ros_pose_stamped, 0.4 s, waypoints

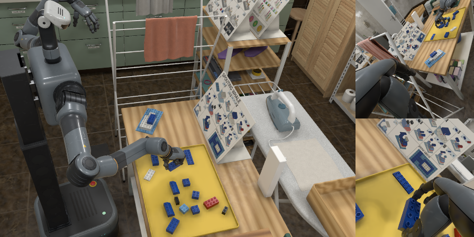R 447 -387 878, 0 0 -100, 100 9 0, 38, tips 16 10 124, 27 83 125, 6 45 64, -14 42 57. L 279 410 1204, 0 0 -100, -66 75 0, 96, tips 17 13 122, 29 -106 123, 6 -107 125, -18 -107 121. Base. Camera -72 -1281 2129, 37 63 -68, 89 -44 7
right_pose: {position: {x: 0.4468, y: -0.3866, z: 0.8782}, orientation: {x: 0.674, y: 0.738, z: 0.000, w: 0.001}}
right_gripper: {position: 0.0376}
right_thumb: {thumb_x: 0.0156, thumb_y: 0.0098, thumb_z: 0.1237}
right_index: {index_x: 0.0268, index_y: 0.0830, index_z: 0.1249}
right_middle: {middle_x: 0.0056, middle_y: 0.0447, middle_z: 0.0637}
right_ring: {ring_x: -0.0135, ring_y: 0.0425, ring_z: 0.0568}
left_pose: {position: {x: 0.2794, y: 0.4101, z: 1.2040}, orientation: {x: -0.353, y: 0.935, z: -0.001, w: 0.002}}
left_gripper: {position: 0.0960}
left_thumb: {thumb_x: 0.0169, thumb_y: 0.0127, thumb_z: 0.1219}
left_index: {index_x: 0.0291, index_y: -0.1060, index_z: 0.1235}
left_middle: {middle_x: 0.0056, middle_y: -0.1069, middle_z: 0.1246}
left_ring: {ring_x: -0.0180, ring_y: -0.1070, ring_z: 0.1210}
base: {forward: 0.0000, left: 0.0000, turn_left: 0.000}

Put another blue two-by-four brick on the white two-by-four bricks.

right_pose: {position: {x: 0.4549, y: -0.2376, z: 0.8852}, orientation: {x: 0.582, y: 0.813, z: -0.001, w: 0.001}}
right_gripper: {position: 0.0221}
right_thumb: {thumb_x: 0.0189, thumb_y: 0.0302, thumb_z: 0.1217}
right_index: {index_x: 0.0249, index_y: 0.0634, index_z: 0.1221}
right_middle: {middle_x: 0.0056, middle_y: 0.0447, middle_z: 0.0636}
right_ring: {ring_x: -0.0133, ring_y: 0.0417, ring_z: 0.0573}
left_pose: {position: {x: 0.2796, y: 0.4102, z: 1.2043}, orientation: {x: -0.353, y: 0.935, z: -0.001, w: 0.002}}
